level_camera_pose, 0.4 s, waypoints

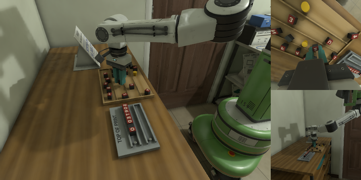R -65 369 577, 0 100 0, 83 0 -56, 19. Base. Camera 412, 0 59 81, 100 0 0
R484592394500600500583500444019 B500500500

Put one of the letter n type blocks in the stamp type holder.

R484584394500600500583500444000
